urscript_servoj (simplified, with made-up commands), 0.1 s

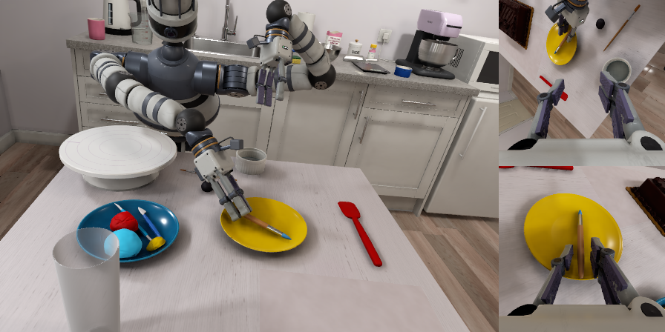R joints 121 -19 81 35 93 36 -11, 622 233 835, 53 58 -63, 84 -46 29, 30. L joints 150 70 112 120 102 108 -13, 376 299 1026, 55 -1 -84, -76 -41 -49, 60. Torso joints 346. Camera 1282 155 1297, -88 11 -47, 5 99 13
right: servoj([2.1177, -0.3291, 1.4064, 0.6187, 1.6265, 0.6349, -0.1993])
right: rq_move(191)
left: servoj([2.6142, 1.2181, 1.9507, 2.0998, 1.7736, 1.8863, -0.2274])
left: rq_move(127)
set_torso([0.346])

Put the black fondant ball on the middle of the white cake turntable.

right: servoj([2.2104, -0.2173, 1.3835, 0.8503, 1.6022, 0.6790, -0.0364])
right: rq_move(161)
left: servoj([2.6149, 1.2179, 1.9511, 2.1007, 1.7743, 1.8868, -0.2262])
